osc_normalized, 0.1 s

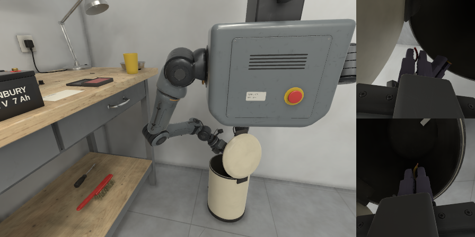R 414 -58 367, -8 10 -99, 99 -14 -9, 9. L 336 -12 432, -10 -75 -66, 73 39 -55, 9. Base. Camera -579 200 1052, 92 9 -39, 9 -100 -3

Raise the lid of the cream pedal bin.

[-0.001, -0.002, -0.001, 0.000, 0.000, 0.000, 0.84, 0.000, 0.000, 0.000, 0.000, 0.000, 0.000, 0.84, 0.000, 0.000, 0.000]
